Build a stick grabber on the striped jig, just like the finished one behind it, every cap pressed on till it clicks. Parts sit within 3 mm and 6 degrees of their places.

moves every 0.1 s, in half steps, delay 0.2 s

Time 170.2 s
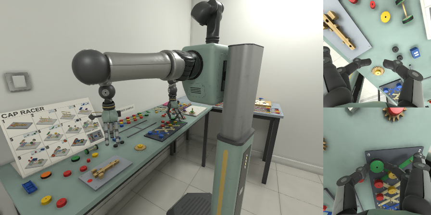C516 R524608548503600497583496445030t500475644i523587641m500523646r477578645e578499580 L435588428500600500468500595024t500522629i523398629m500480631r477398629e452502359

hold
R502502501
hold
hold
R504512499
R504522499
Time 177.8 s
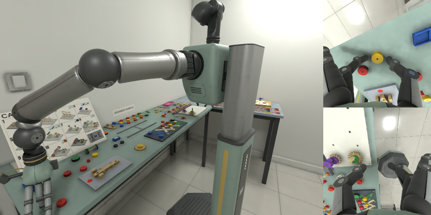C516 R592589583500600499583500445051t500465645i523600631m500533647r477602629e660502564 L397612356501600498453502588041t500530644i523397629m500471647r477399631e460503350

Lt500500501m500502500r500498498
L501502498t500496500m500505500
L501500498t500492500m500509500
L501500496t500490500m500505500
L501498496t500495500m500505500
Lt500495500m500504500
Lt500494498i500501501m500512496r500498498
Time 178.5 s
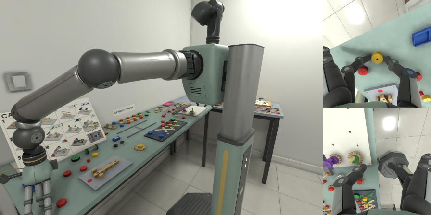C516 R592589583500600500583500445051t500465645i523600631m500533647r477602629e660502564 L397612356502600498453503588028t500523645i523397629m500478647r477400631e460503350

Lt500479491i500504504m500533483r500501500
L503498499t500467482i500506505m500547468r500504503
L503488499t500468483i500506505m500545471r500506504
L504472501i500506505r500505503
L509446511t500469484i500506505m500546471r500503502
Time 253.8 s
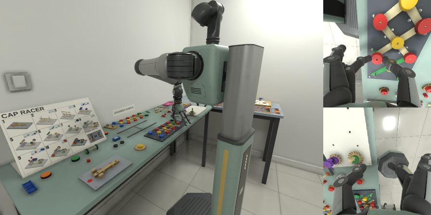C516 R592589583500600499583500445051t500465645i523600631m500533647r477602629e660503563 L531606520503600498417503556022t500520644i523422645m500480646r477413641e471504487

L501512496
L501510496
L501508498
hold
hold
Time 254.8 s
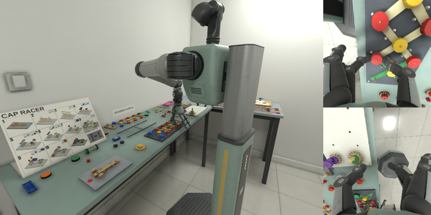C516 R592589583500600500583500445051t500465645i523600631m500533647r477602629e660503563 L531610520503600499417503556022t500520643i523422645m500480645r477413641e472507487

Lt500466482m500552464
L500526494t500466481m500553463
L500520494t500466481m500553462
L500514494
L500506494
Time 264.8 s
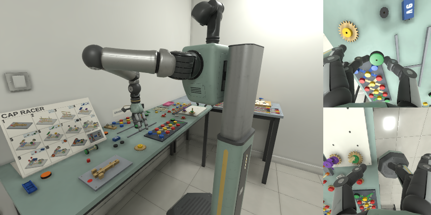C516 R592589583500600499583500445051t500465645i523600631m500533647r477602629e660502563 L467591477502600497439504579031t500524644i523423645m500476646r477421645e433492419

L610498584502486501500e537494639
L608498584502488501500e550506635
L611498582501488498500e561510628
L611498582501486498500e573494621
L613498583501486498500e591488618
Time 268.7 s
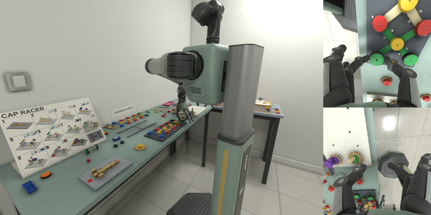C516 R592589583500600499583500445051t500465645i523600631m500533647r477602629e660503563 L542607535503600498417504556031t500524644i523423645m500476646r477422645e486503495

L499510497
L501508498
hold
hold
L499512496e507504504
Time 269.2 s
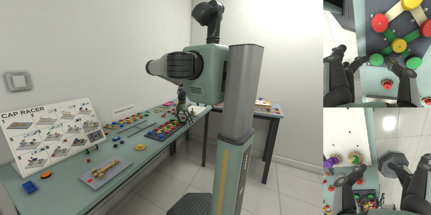C516 R592589583500600499583500445051t500465645i523600631m500533647r477602629e660503563 L542609535503600498417504556031t500524644i523423645m500476646r477422645e487504495

L499522496e508508502
L499526496
L500530494t500475490m500539482r500501500
L500532494t500472488m500544477
L502530494498500499500t500469485m500549471
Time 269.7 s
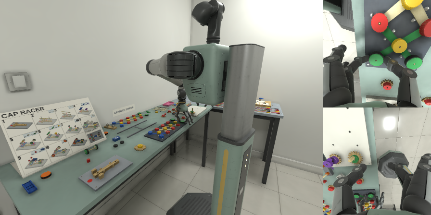C516 R592589583500600500583500445051t500465645i523600631m500533647r477602629e660502564 L542610535502600499417502556030t500523643i523423645m500475646r477422645e488504496

L502526494t500467484m500552468
L502520494t500465483m500553466
L500514494t500464482m500554465
L500506494t500464481m500554464
L500500494
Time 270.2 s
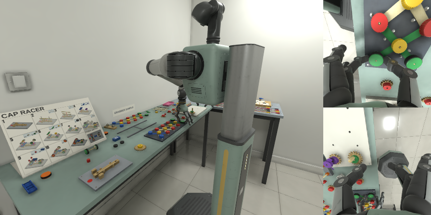C516 R592589583500600499583500445051t500465645i523600631m500533647r477602629e660503564 L542610535502600499417502555030t500523643i523423645m500475645r477423645e488504496

L499494496
L499492496
L499492496
hold
Lt500465482m500553465
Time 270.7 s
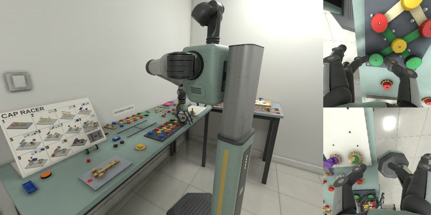C516 R592589583500600499583500445051t500465645i523600631m500533647r477602629e660503563 L542609535503600498417503556030t500523643i523423645m500475646r477423645e487503495

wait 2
L501500498t500481493m500531488
L501504498t500499500m500501500
Lt500501500m500500501
L499502496m500500499
Lt500500499m500501499
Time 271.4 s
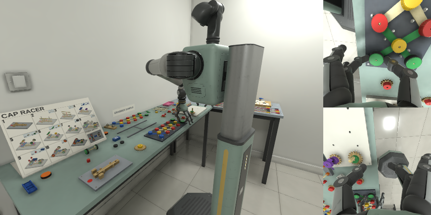C516 R592589583500600499583500445051t500465645i523600631m500533647r477602629e660503563 L542609535503600498417503556035t500525643i523423645m500473647r477423645e487504495

Lt500501500i500498499m500500499r500498499
Lt500505500i500495498m500496500r500495498
L501498498t500509501i500486492m500494500r500486493
L501488498i500483490m500495501r500483491
L501474498i500484490r500487491
L499450497t500503501i500488492r500489492
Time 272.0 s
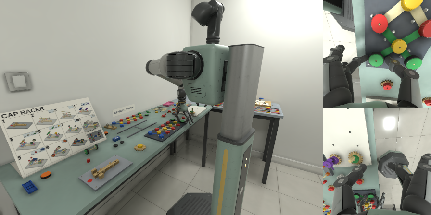C516 R592589583500600499583500445051t500465645i523600631m500533647r477602629e660503563 L542609535503600498417503556044t500531644i523414641m500469646r477413641e487503495

L501428498i500493494r500496496
L501418498i500496497r500492493
L501422498i500498498r500495496
L501436498i500496496e499460496
L501454496e504454495
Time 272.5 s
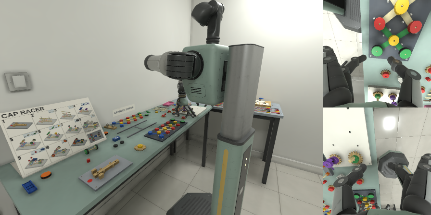C516 R592589583500600499583500445051t500465645i523600631m500533647r477602629e660503563 L542593535503600499417503556051t500535645i523400632m500466647r477399631e485493494

L499472497e511464499
L499486497i500498498r500499499e510480501
Le504488499
hold
hold
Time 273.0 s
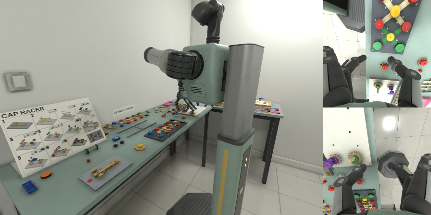C516 R592589583500600499583500445051t500465645i523600631m500533647r477602629e660502564 L542584535503600498417503555051t500535645i523400632m500466647r477399630e485485493

Lr500498498
hold
hold
hold
hold
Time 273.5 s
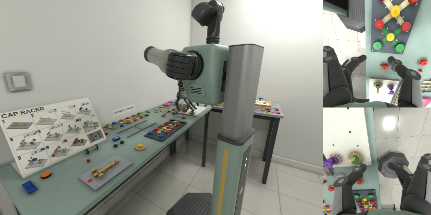C516 R592589583500600499583500445051t500465645i523600631m500533647r477602629e660503563 L542584535503600498417503555051t500535645i523401632m500466647r477399631e485485493

hold
hold
hold
hold
hold
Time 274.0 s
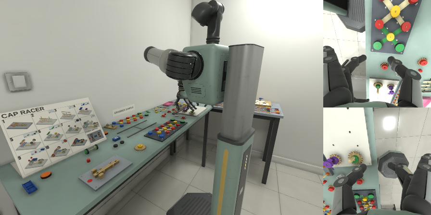C516 R592589583500600499583500445051t500465645i523600631m500533647r477602629e660503563 L542584535503600498417503555051t500535645i523401632m500466647r477399631e485485493

done
